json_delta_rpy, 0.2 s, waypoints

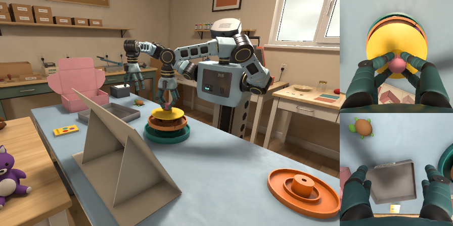R 482 -311 171, 0 0 -100, 0 100 0, 112, tips 19 -66 131, 19 66 131, -19 66 131, -19 -66 131. L 505 4 144, -1 0 -100, -49 87 1, 11, tips 19 16 130, 19 -11 130, -19 -14 131, -19 16 130. Base. Camera 1081 628 438, -64 -67 -37, -73 68 2

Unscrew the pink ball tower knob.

{"right": {"position": {"x": 0.7, "y": 0.6, "z": 0.0}, "rotation": {"roll": -0.1, "pitch": 0.0, "yaw": 0.0}, "index": {"index_x": 0.0, "index_y": -0.1, "index_z": 0.0}, "middle": {"middle_x": 0.0, "middle_y": -0.1, "middle_z": 0.0}, "ring": {"ring_x": 0.0, "ring_y": 0.1, "ring_z": 0.0}}, "left": {"position": {"x": 0.3, "y": 1.3, "z": -0.4}, "rotation": {"roll": 0.0, "pitch": 0.1, "yaw": -13.0}, "grip": 0.16, "thumb": {"thumb_x": 0.0, "thumb_y": 4.0, "thumb_z": 0.0}, "index": {"index_x": 0.0, "index_y": -5.0, "index_z": 0.0}, "middle": {"middle_x": 0.0, "middle_y": -5.0, "middle_z": 0.0}, "ring": {"ring_x": 0.0, "ring_y": 4.0, "ring_z": 0.0}}, "base": {"forward": -0.1, "left": 0.1, "turn_left": 0.0}}
